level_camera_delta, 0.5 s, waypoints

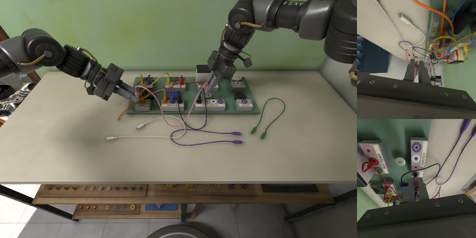R 118 416 508, -33 94 -9, 26 0 -97, 11. L -149 400 436, 79 60 -8, 24 -19 95, 11. Base. Camera 536, 0 77 64, 100 0 0

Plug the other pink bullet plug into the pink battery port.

R501520500500500500490 L552500459470497460489 B500500500
